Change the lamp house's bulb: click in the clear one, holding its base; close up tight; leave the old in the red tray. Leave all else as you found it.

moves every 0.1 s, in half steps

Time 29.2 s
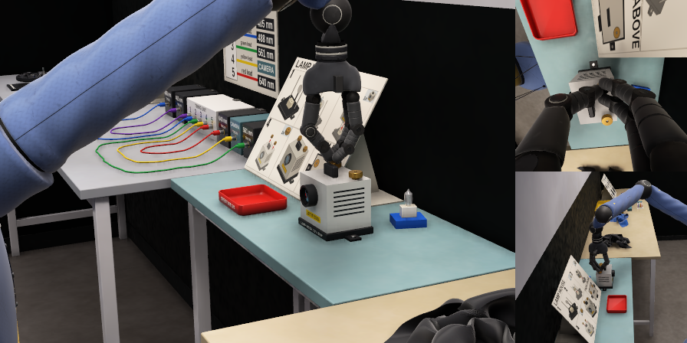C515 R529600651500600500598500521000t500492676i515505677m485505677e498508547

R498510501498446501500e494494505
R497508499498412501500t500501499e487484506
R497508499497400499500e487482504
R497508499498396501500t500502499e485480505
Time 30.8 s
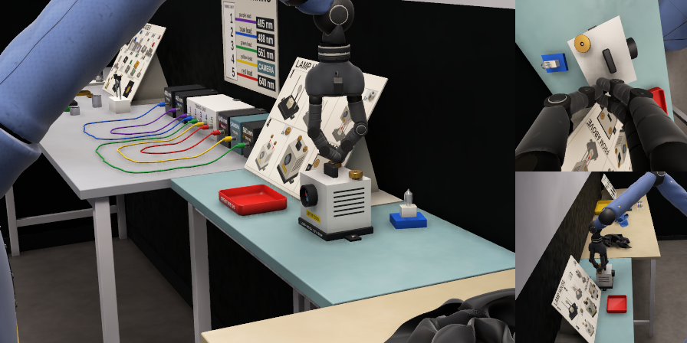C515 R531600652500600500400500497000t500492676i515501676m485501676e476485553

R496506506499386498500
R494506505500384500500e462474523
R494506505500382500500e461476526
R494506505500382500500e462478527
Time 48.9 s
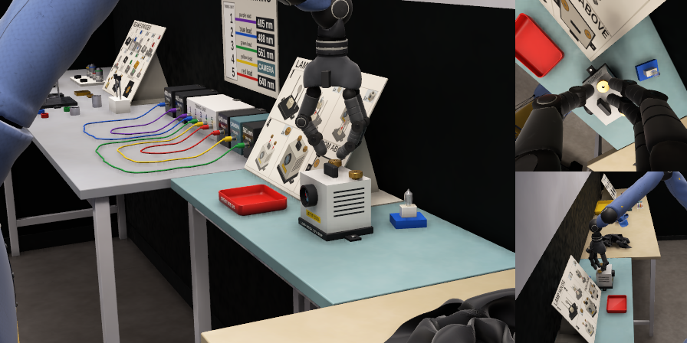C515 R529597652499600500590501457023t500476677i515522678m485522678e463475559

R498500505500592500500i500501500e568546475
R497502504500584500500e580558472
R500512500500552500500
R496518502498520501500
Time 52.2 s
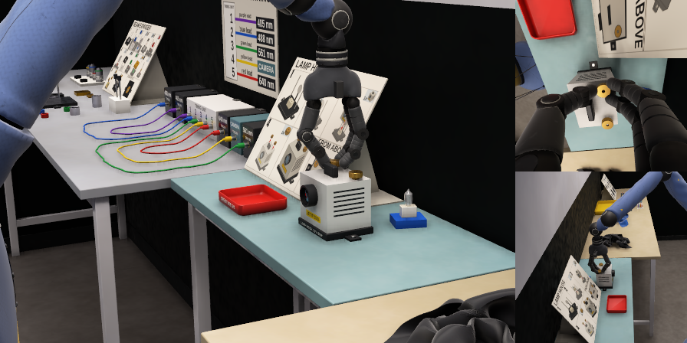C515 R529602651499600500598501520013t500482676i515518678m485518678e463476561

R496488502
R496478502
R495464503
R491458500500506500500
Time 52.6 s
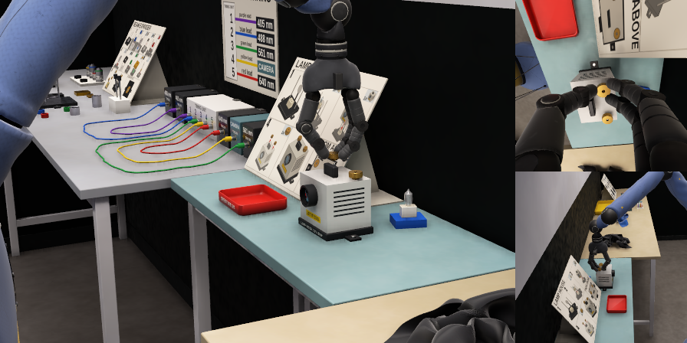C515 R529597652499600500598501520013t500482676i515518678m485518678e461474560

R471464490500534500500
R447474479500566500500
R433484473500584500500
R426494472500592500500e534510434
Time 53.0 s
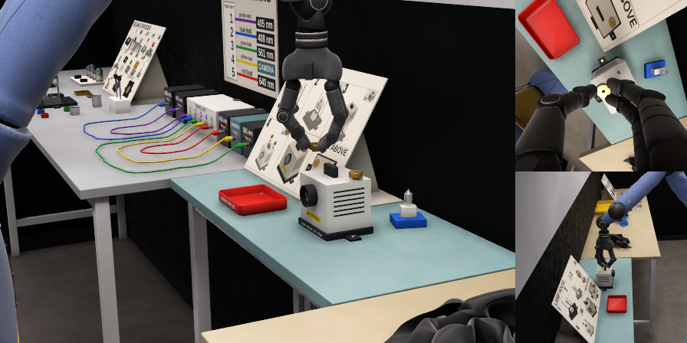C515 R518593647500600500596500470013t500482676i515518678m485518678e462471550

R422500474501596502500e574540424
R425502474501594502500e609574422
R431516474499588503500e602582441
R435532476499580503500e569564464
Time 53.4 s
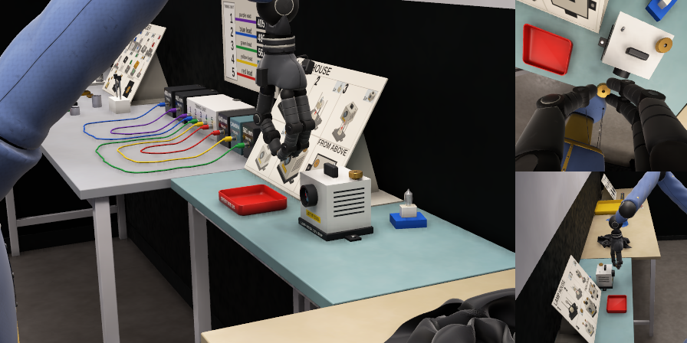C515 R503595641500600501556501417013t500482676i515518678m485518678e479483533

R451558486498556501500
R472584494498530501500
R488600499
R498600501
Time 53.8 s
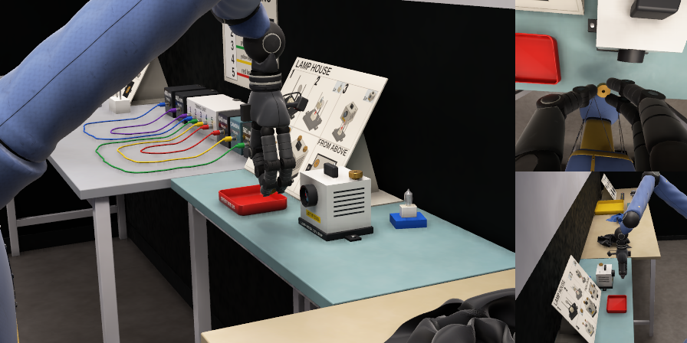C515 R498613639500600500538500408013t500482676i515518678m485518678e489494532

R498584501e546560511
R496564502500500500500e539552507
R496544500
R496532500
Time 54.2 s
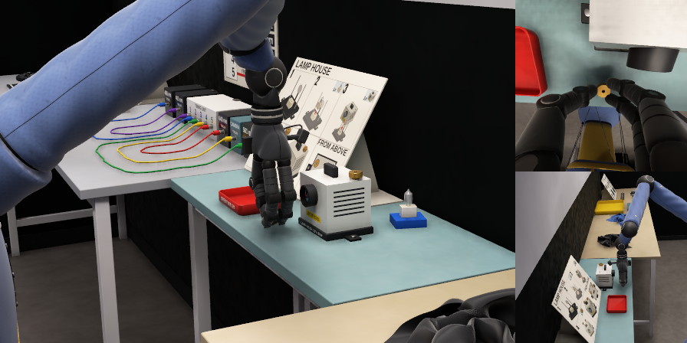C515 R498626639500600500538500407013t500482676i515518678m485518678e497504534

R498520501
R498514501
R498508501
hold
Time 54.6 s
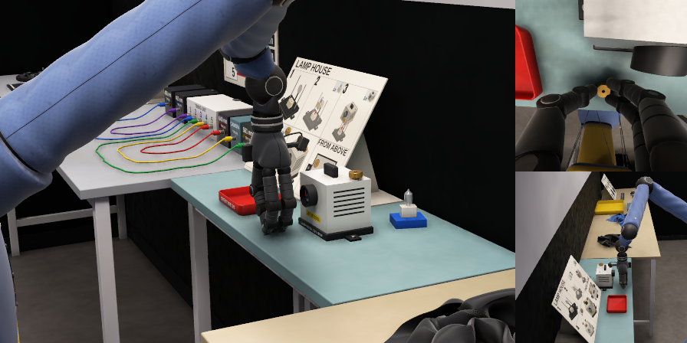C515 R498629639500600500538500408013t500482676i515518678m485518678e498506535

hold
Rt500504499i500497500m500496499
Rt500501500i500499500m500499500
Rt500499500i500501500m500501500
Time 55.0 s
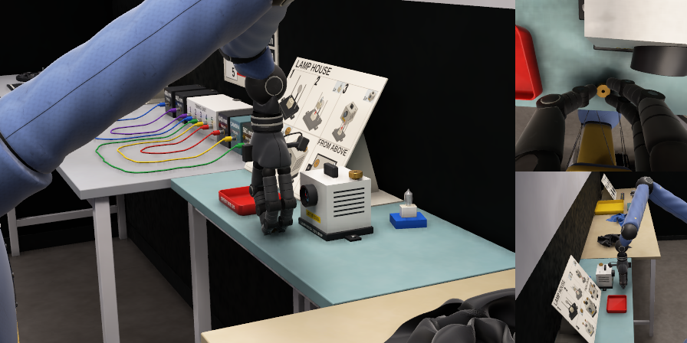C515 R498629639500600500538500408014t500481677i515518678m485518678e498506535

Rt500498500i500503500m500503500
Rt500496500i500504500m500504500
Ri500504500m500504500
Rt500496500m500504501
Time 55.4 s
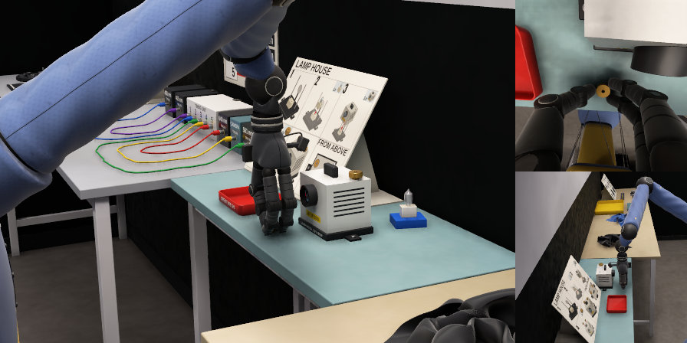C515 R498629639500600500538500408020t500479676i515522678m485521678e498506535

Ri500503500
Rm500504501
hold
R498494501t500499500i500501500
R498482501i500499500m500504501
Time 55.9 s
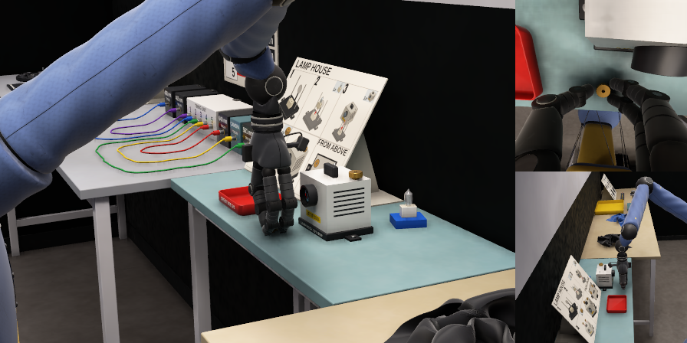C515 R498629639500600500538500408024t500476676i515524678m485523678e498506535

R498466501
R496448502m500499500
R496428502
R498408501e467454487
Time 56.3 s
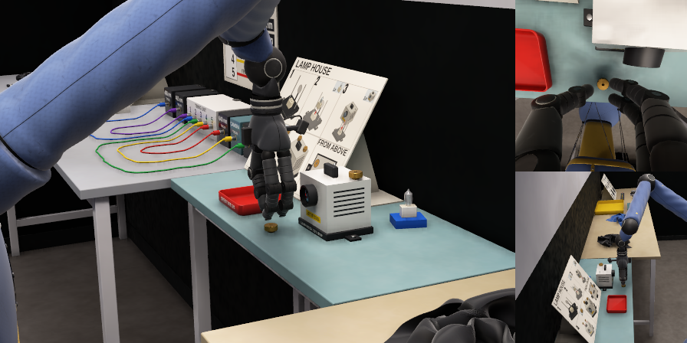C515 R498621639500600501538501407025t500476676i515523678m485524679e495501533

R498396501500504500500e461448488
R501392502500514500500
R508406498498536501500
R518434496498570501500
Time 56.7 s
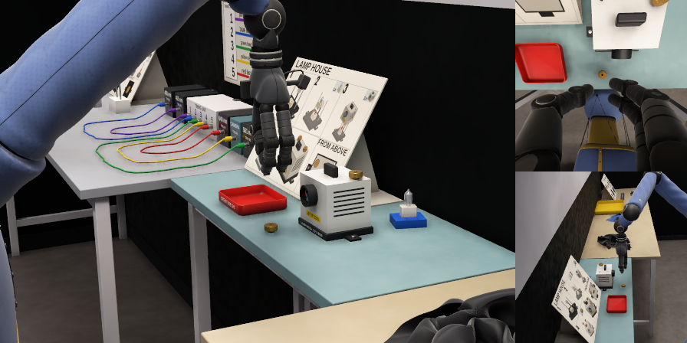C515 R499597639500600501526501403024t500476676i515523678m485523678e487491529

R526462494500596500500
R530484494500608500500e518522496
R530494494500610500500e521524498
R529498495500610500500e524528499
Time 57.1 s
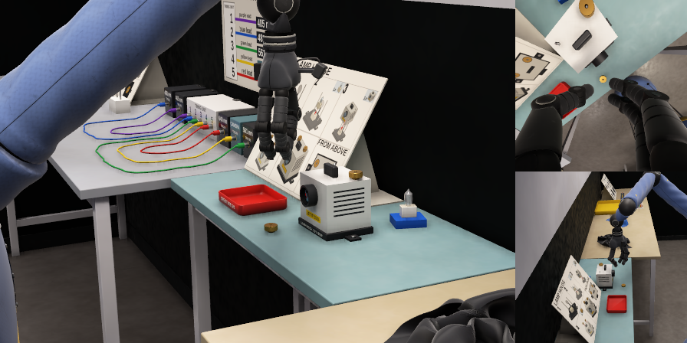C515 R506592637500600501453501412024t500476676i515523678m485523678e490494528

R528498493500608500500e524530499
R526498494500602500500e504508500
R524498495500596500500e496496502
R522496496500594500500e505506502
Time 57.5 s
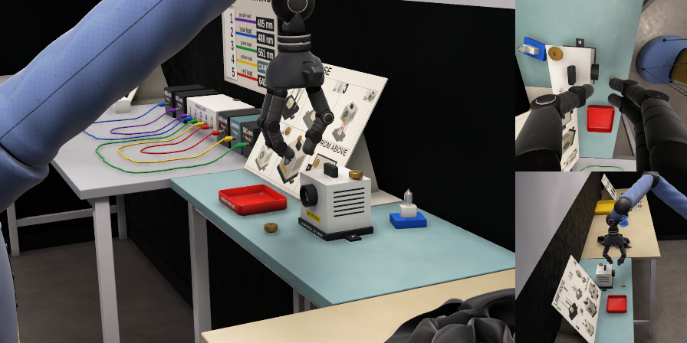C515 R512592636500600501405500470024t500476676i515523678m485523678e492496527

R524496495500594500500e510512502
R526498494500598500500e499498503
R526498494499600498500e501502502
R526496494499602498500e510514502
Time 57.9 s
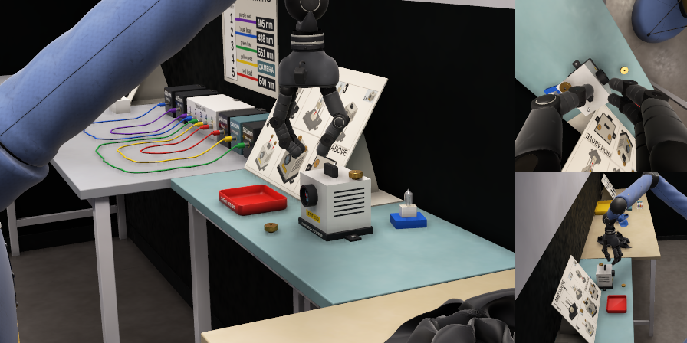C515 R518592634500600500409500541024t500476676i515523678m485523678e492496527

R526498494500602500500e501502502
R526498494500598500500e499500503
R524496495502594499500e510514502
R524498495502594499500e505508502
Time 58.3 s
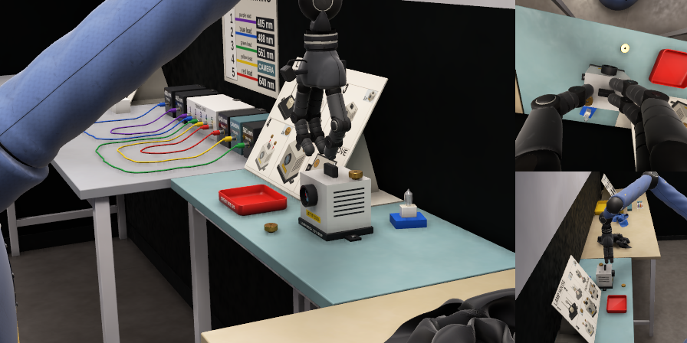C515 R524592633500600500460500592024t500476676i515523678m485523678e493498527

R526496494500596500500e500500504
R526494494500602500500e509510505
R526496494500604500500e508510503
R526500494500598500500e502502504
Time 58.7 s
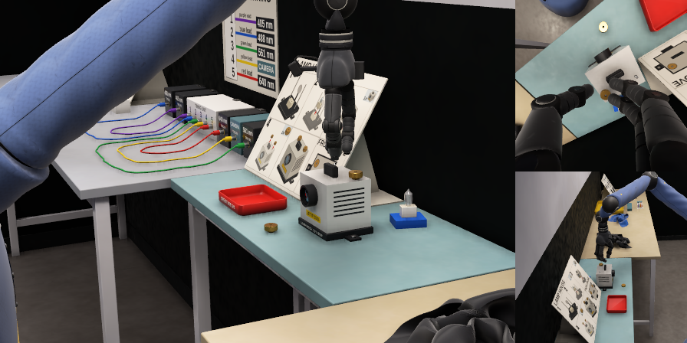C515 R530592631499600500533501594024t500476676i515523678m485523678e493498528

R524496495499592498500e504506505
R522496494499590498500e492490506
R522498494502590499500e481478507
R518494496502576499500e484482508
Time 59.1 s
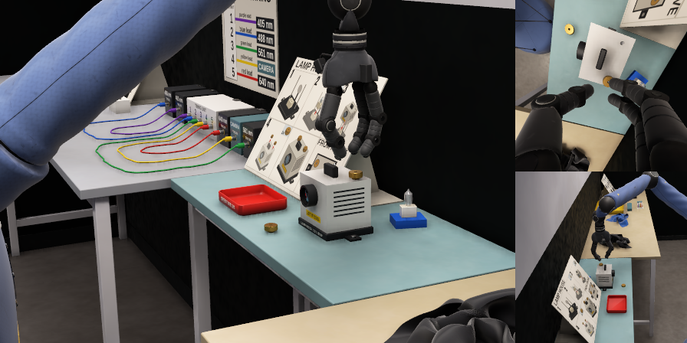C515 R536592630499600500585501553024t500476676i515523678m485523678e491495529

R513496496501554497500e490488507
R508498498499530498500e495492507
R500498500500512500500e498498505
hold
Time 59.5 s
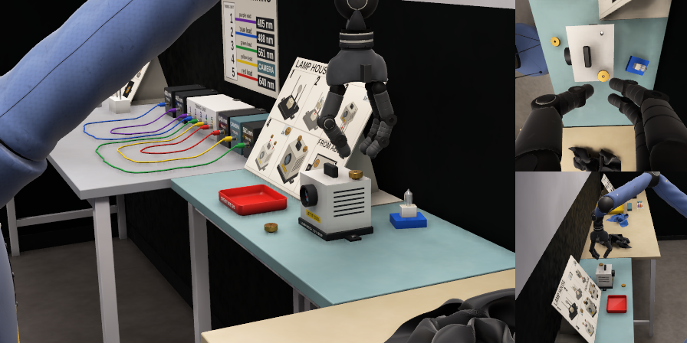C515 R538592629499600499596501528024t500476676i515523678m485523678e489493530

hold
hold
hold
R497508508
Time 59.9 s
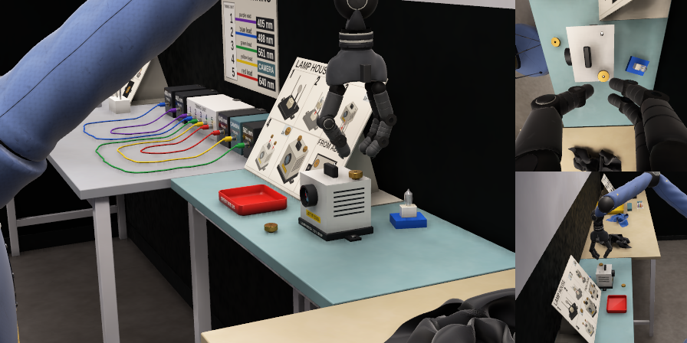C515 R538592629499600500596501528024t500476676i515523678m485523678e489493530

R496518515
R495526518
R495530516
R495532509
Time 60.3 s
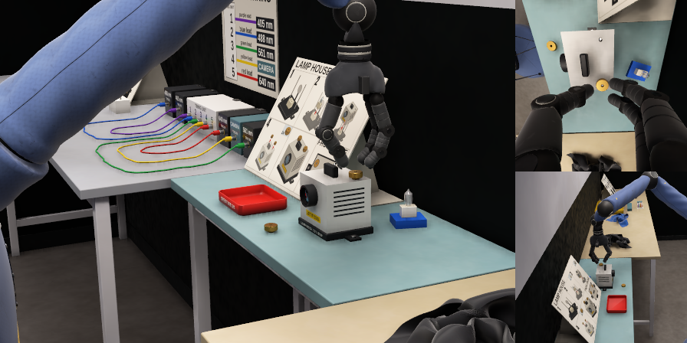C515 R537598632499600499596501528024t500476676i515523678m485523678e491496532

R497528504501500497500
R496522502e510512497
R496516502
R496508502
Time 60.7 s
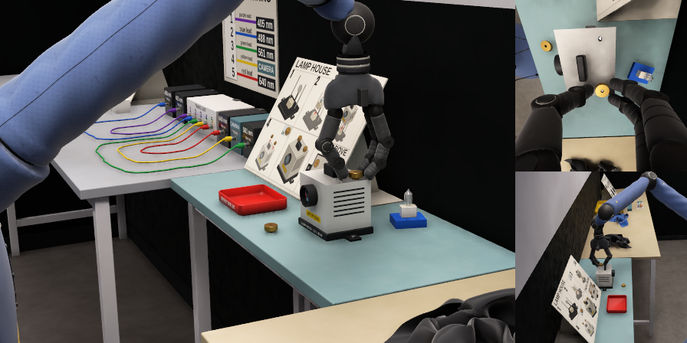C515 R537603632500600500596500528024t500476676i515523678m485523678e493498532

hold
hold
R498498501t500507501i500496501m500494500
R496496502t500509501
R496496502t500504500i500495500m500494500
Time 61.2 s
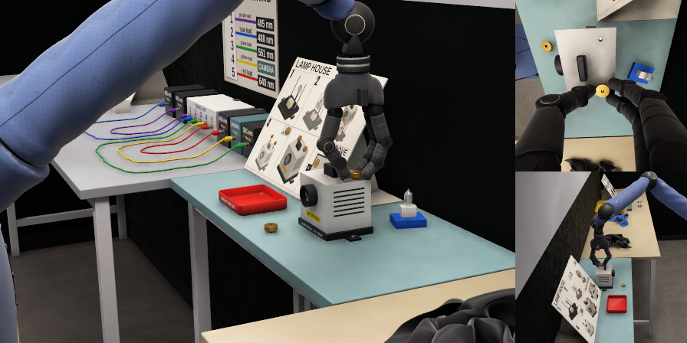C515 R537603632500600500596500528016t500480678i515520679m485519679e493498532

R498496501500500500500t500499500i500494500m500494500
Rt500506498i500496499m500496499
R498498501500496500500t500515495i500493497m500492497
R496498502500482500500t500522491i500489495m500488494
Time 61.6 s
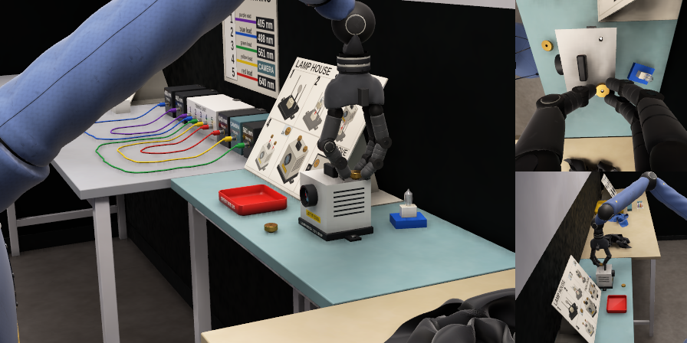C515 R537603632500600500595500531013t500481677i515517678m485517678e493498532

R498496501500464500500t500522490i500487494m500486494
R500496500500444500500i500487495e488486508
R501496502499432498500t500521491m500485494
R501496502499426498500
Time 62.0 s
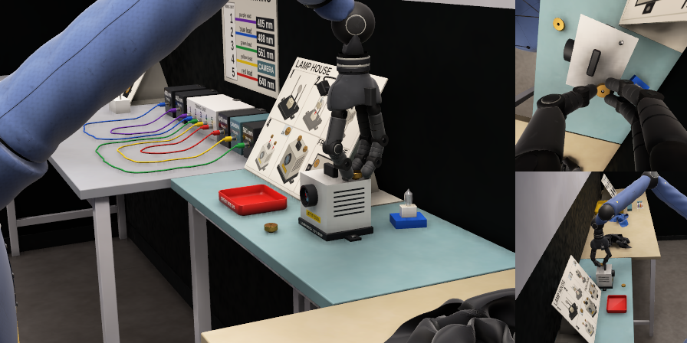C515 R537603632500600500574500567011t500482677i515516677m485517678e491495533

R503496501500424500500e483480511
R501496502500424500500
R501496502499424498500
R501496502499426498500e479480512
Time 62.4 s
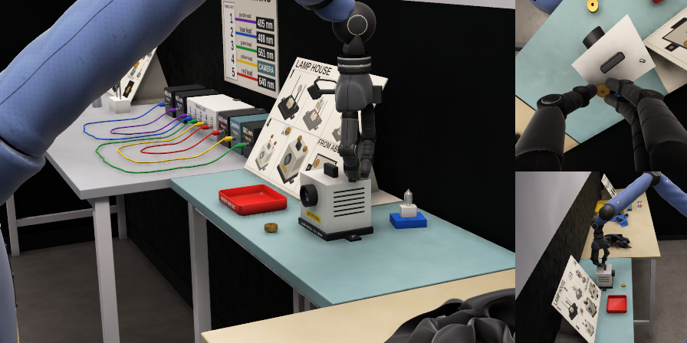C515 R538603632500600500528500596011t500482677i515516677m485516678e487491534

R501496502500428500500
R501496502500442500500
R501496502500460500500
R499496503502478499500e504504500
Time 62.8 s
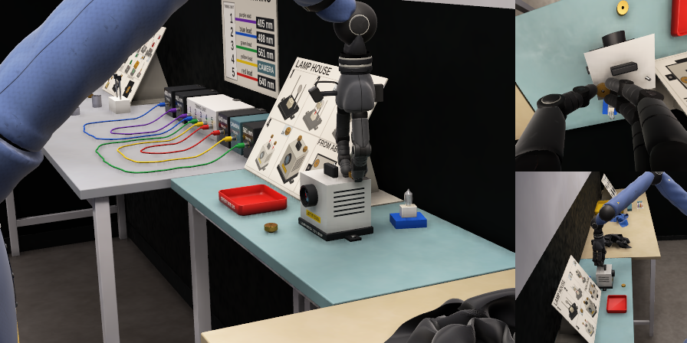C515 R538603632499600500491500600011t500482677i515516678m485517678e483487536

R499496503
hold
R499496503499500498500
Rt500516494i500491497m500489496
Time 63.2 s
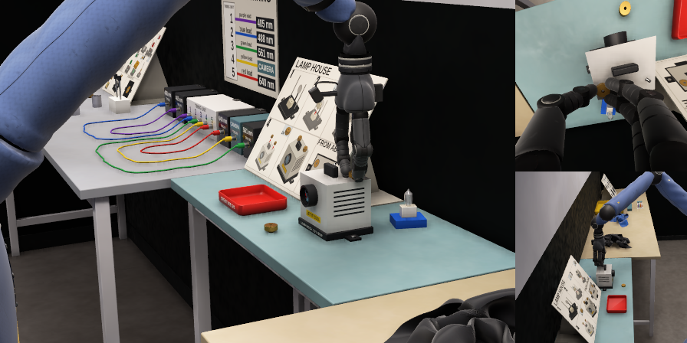C515 R538603632500600500489500599011t500482677i515516678m485517678e484488535

Rt500505498i500497499m500496499
Rt500499500i500501500m500501500
Rt500498500i500502500m500502500
Rt500497500i500503500m500503500
Rt500497500i500504500m500504500
Rt500496499i500505500m500504500
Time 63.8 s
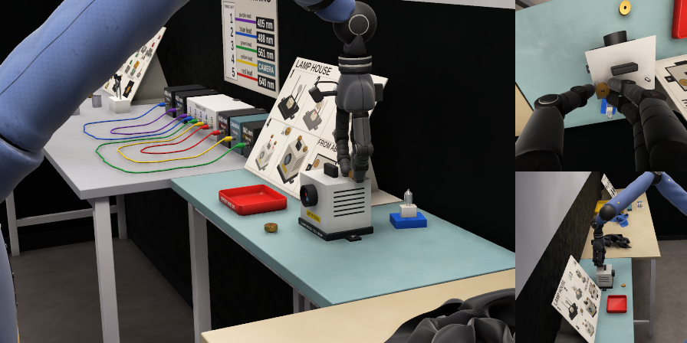C515 R538603632500600500489500599020t500477677i515520678m485521678e483487536

Rt500498499i500505500
Ri500502500
hold
Ri500499500
hold
R496494502
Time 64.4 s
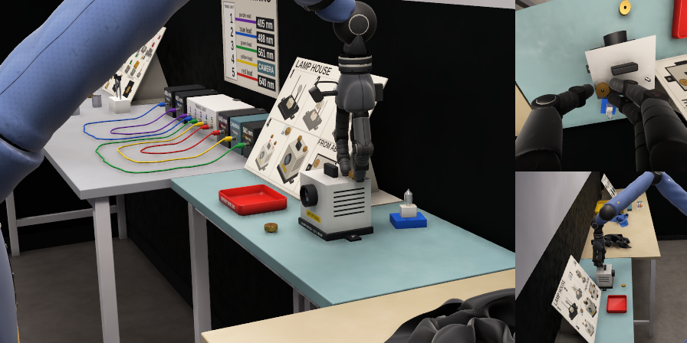C515 R538603632500600500489500599024t500476676i515523678m485523678e483487536

R496486502
R498480501
R498478501
R496480502
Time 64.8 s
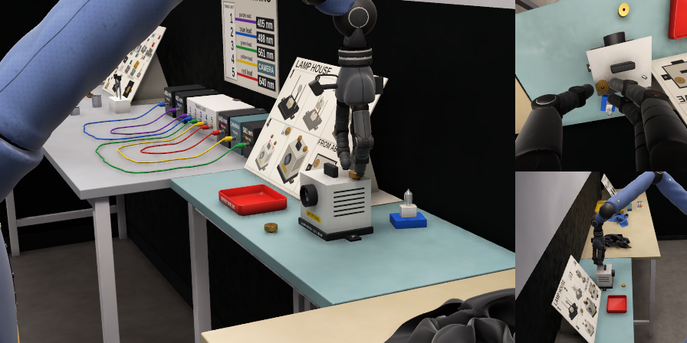C515 R538599632500600500489500599024t500476676i515523678m485523678e482486535

R496488502
hold
R498498501
hold
R496496502500504500500t500503500i500496500m500495500
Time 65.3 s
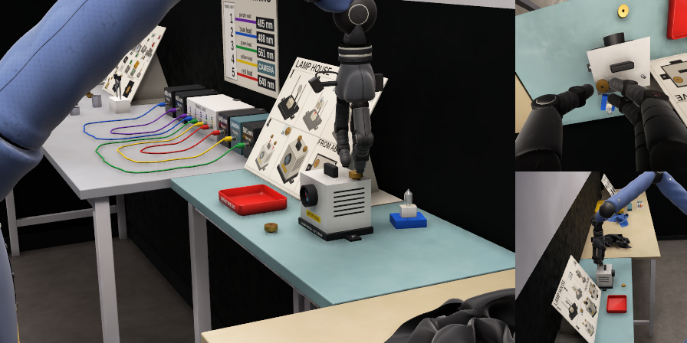C515 R538598632500600500489500599024t500476676i515522678m485523678e482486536

R496496502500530500500t500504500
R496498502500556500500t500504500i500495500m500494500
R497500499500568500500t500504500i500495500m500494499e524524495
R496498502500570500500t500504500i500495500m500494499
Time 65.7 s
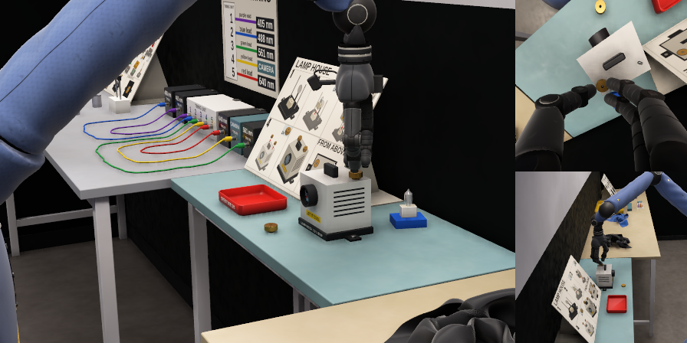C515 R538598632500600500529500596012t500481676i515517678m485516678e485489534

R495496503500568500500t500504500i500495500m500495500
R495498503500570500500t500504500i500495500m500496500e521524497
R496498502500570500500t500504500i500495500m500496500
R496498502500570500500t500504500i500495500m500495500
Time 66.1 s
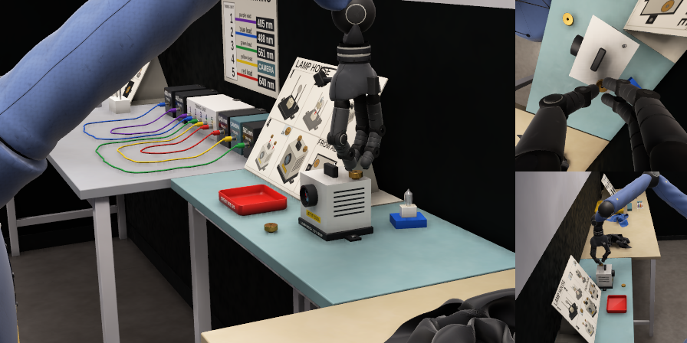C515 R538598632500600500573500568002t500486676i515511678m485510678e489493533

R496498502500568500500t500504500i500495500e519524497
R497498504500570500500t500504500m500497500e513518500
R495496504500570500500t500504500e508510503
R495498504500564500500t500503499i500497499m500496499
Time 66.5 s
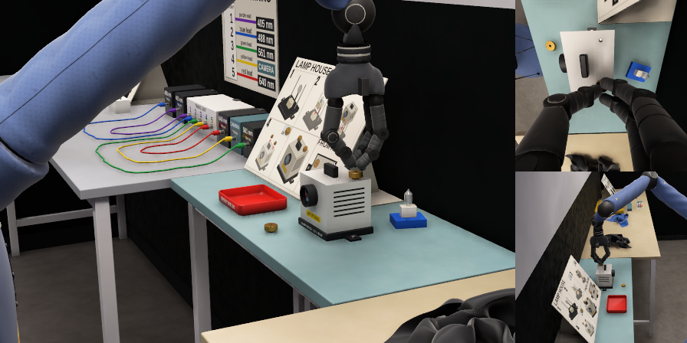C515 R537598632500600500597500523000t500491676i515507678m485507678e492496532

R496510502500542500500t500509496i500491497m500491497
R498520501t500515492i500487494m500487494e513518498
R498516501e505510502
R496510502500492500500t500511495i500492496m500492496
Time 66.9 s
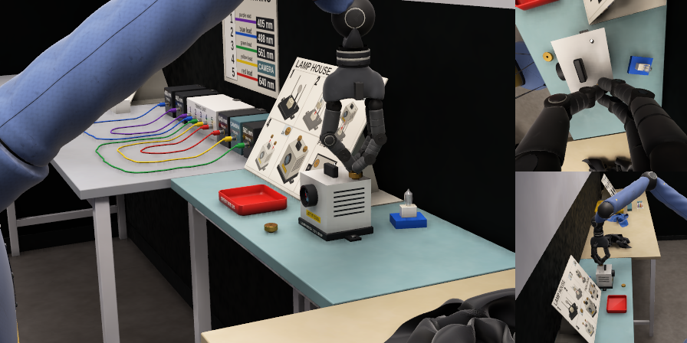C515 R537600632500600500599500511000t500493674i515503677m485503676e493498532

R498508501500458500500t500511495i500491496m500492496
R500508500499420498500t500512495m500491496e487484506
R500508500499400498500t500513494i500490496e479476512
R500508500499398498500i500490495m500490495e479476512
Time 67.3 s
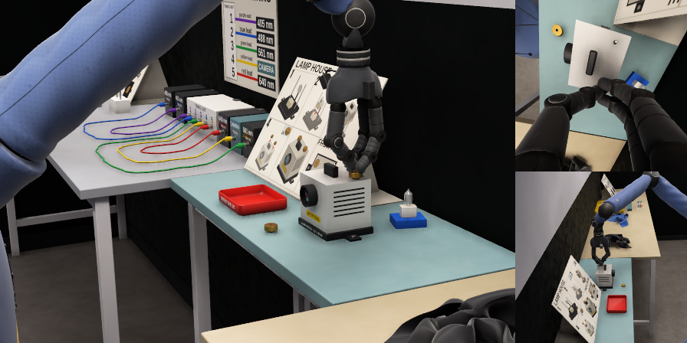C515 R537600632500600500578500563000t500494674i515503677m485503676e490494533

R502508499499396498500e478476511
R502508499499396498500e478476513
R502508499499392498500t500514493i500489495m500489495e477476516
R503508501500392500500e475476517
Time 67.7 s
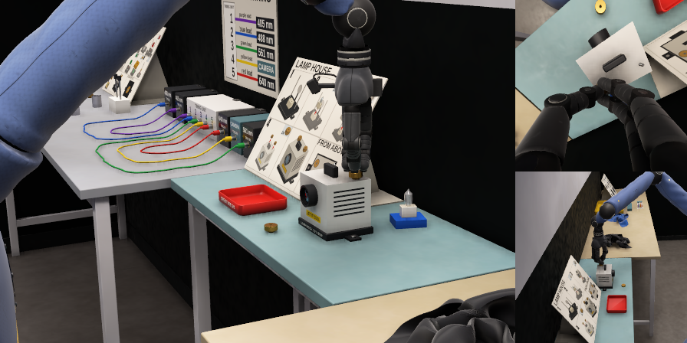C515 R538600632500600500513500599000t500494674i515503676m485503676e484488535

R503508501500392500500e473476518
R503508501499392498500e472476520
R501508502499388498500t500514493e471476523
R502508504499388498500e471476523
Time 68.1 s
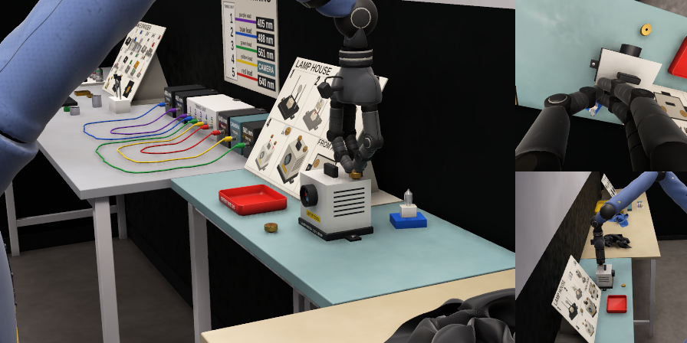C515 R538600632499600500438500578000t500494674i515503676m485503676e477481540

R502508504499388498500e469476527
R502508504500388500500e467478528
R500508504500386500500e466480530
R500508504499386498500e466480530
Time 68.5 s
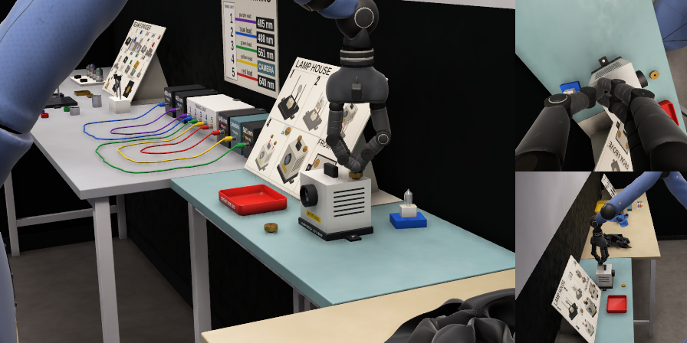C515 R539600632499600500400499508000t500494674i515503676m485503676e468476546

R498508505499390498500e475486526
R497508504500398500500e491496513
R497508504500400500500e502502504
R497508504500402500500e507506501
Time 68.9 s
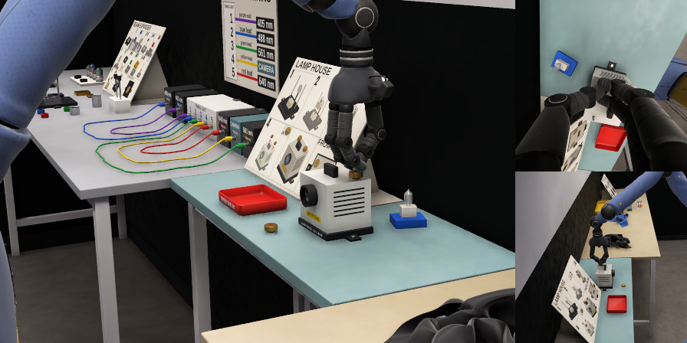C515 R539600633500600500416500445000t500494674i515503676m485503676e464473549

R497508504500400500500e507506501
R496508502499400498500e507506501
R496508502499402498500e507504501
R496508502500402500500e505506502
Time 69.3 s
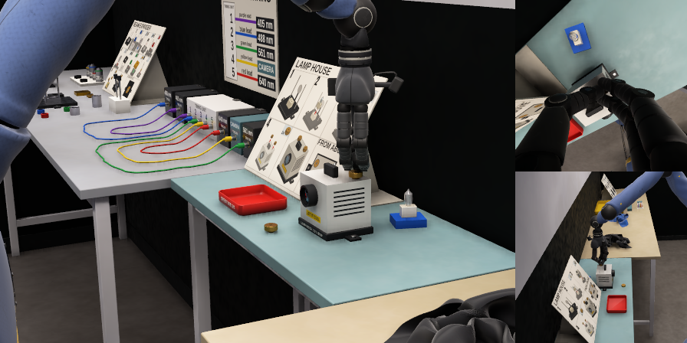C515 R538600633500600500482500402000t500494674i515503676m485503676e464473549

R496508502500402500500e505506502
R496508500499400498500e507506501
R496508500499400498500e507504501
R496508500498402501500e507506501
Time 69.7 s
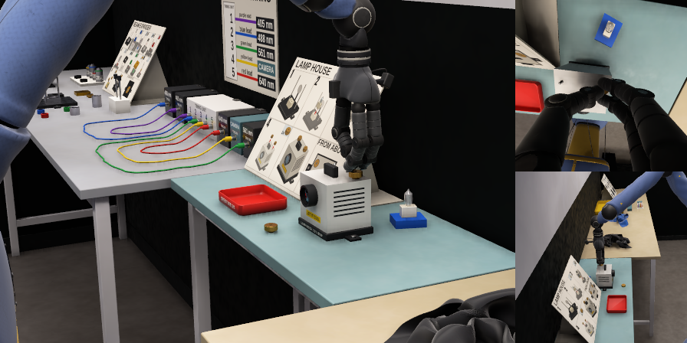C515 R538600633500600500551500414000t500494674i515503676m485503676e463472549

R496508500498402501500e507506501
R496508497499400498500e507504501
R496508497499400498500e504504500
R496508497497402499500e507506501
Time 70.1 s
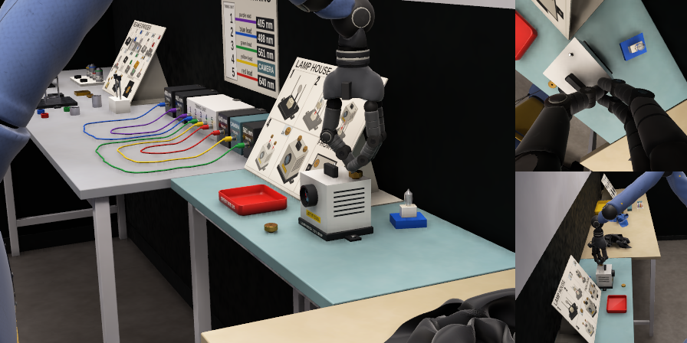C515 R537600633500600500595500469000t500494674i515503676m485503676e463472549

R499508498498402501500e508506503
R499508498500426500500e507506501
R499508498499464498500e505506502
hold
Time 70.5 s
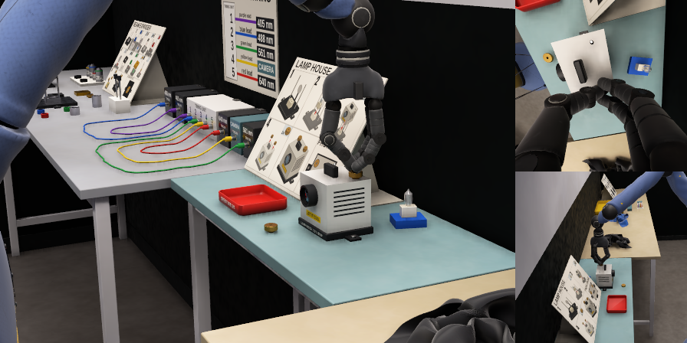C515 R537600633500600500599500511000t500494674i515503676m485503676e463472548

hold
R500506500500500500500
R500496500
R500486500500506500500
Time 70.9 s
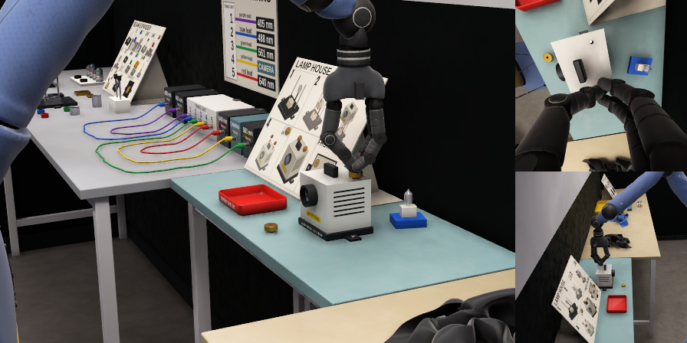C515 R538600633500600500600500510000t500494674i515503676m485503676e463472548

R498484501500546500500
R495488503500590500500t500514493
R497496504500608500500
R499500503500608500500
